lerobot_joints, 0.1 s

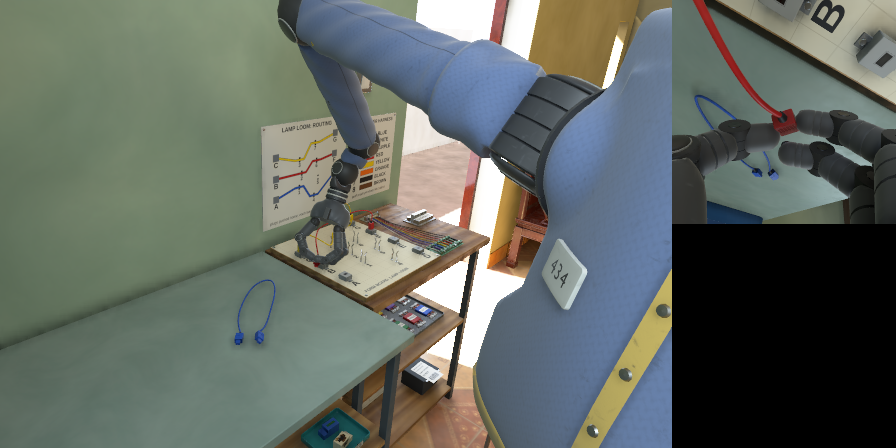R joints 119 51 117 94 68 20 -26, 332 -842 81, 30 35 -89, -90 42 -14, 5, tips 0 -15 159, 15 19 160, -15 6 158. Torso joints 743. Base. Camera 399 287 684, -10 -91 -40, -100 9 5
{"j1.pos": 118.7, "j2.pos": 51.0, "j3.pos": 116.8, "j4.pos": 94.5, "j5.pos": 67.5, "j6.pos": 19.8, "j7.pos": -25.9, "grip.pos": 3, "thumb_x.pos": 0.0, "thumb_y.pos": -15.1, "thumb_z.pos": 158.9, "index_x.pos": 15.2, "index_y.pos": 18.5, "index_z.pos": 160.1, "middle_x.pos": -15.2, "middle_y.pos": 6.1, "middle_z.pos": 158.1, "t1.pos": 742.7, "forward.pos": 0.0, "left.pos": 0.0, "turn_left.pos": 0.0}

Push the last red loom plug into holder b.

{"j1.pos": 119.1, "j2.pos": 47.6, "j3.pos": 113.0, "j4.pos": 101.4, "j5.pos": 66.8, "j6.pos": 7.4, "j7.pos": -40.5, "grip.pos": 0, "thumb_x.pos": 0.0, "thumb_y.pos": -10.3, "thumb_z.pos": 156.2, "index_x.pos": 15.2, "index_y.pos": 11.4, "index_z.pos": 156.9, "middle_x.pos": -15.2, "middle_y.pos": 5.0, "middle_z.pos": 158.0, "t1.pos": 742.6, "forward.pos": 0.0, "left.pos": -0.1, "turn_left.pos": 0.0}
